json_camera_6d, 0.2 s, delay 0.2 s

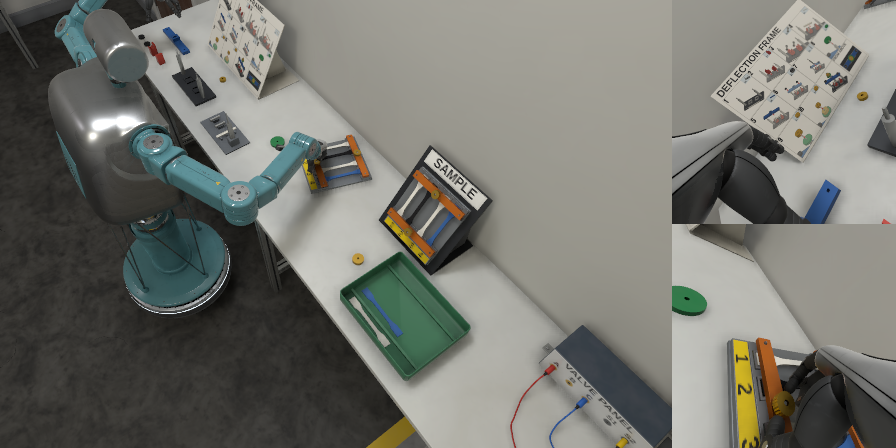R -65 -205 1643, 0 57 82, 46 -73 50, 19, tips 17 23 107, 17 70 108, 6 44 70. L -675 -812 1880, 0 55 83, -96 24 -15, 96, tips 15 12 123, 21 -106 124, 4 -106 125. Base. Camera 1281, 0 -56 -83
{"right": {"position": [-0.065, -0.205, 1.643], "rotation": [-0.885, -0.385, 0.260, 0.465, -0.728, 0.503], "gripper": 0.019, "thumb": [0.017, 0.023, 0.107], "index": [0.017, 0.070, 0.108], "middle": [0.006, 0.044, 0.070]}, "left": {"position": [-0.675, -0.812, 1.880], "rotation": [0.283, 0.798, -0.532, -0.959, 0.237, -0.155], "gripper": 0.096, "thumb": [0.015, 0.012, 0.123], "index": [0.021, -0.106, 0.124], "middle": [0.004, -0.106, 0.125]}, "base": [0.000, 0.000, 0.000]}

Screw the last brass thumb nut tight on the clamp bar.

{"right": {"position": [-0.064, -0.207, 1.644], "rotation": [-0.964, 0.222, -0.148, -0.267, -0.794, 0.547], "gripper": 0.019, "thumb": [0.017, 0.023, 0.107], "index": [0.017, 0.070, 0.108], "middle": [0.006, 0.044, 0.074]}, "left": {"position": [-0.675, -0.812, 1.880], "rotation": [0.283, 0.798, -0.532, -0.959, 0.237, -0.155], "gripper": 0.096, "thumb": [0.015, 0.012, 0.123], "index": [0.021, -0.106, 0.124], "middle": [0.004, -0.106, 0.125]}, "base": [0.000, 0.000, 0.000]}
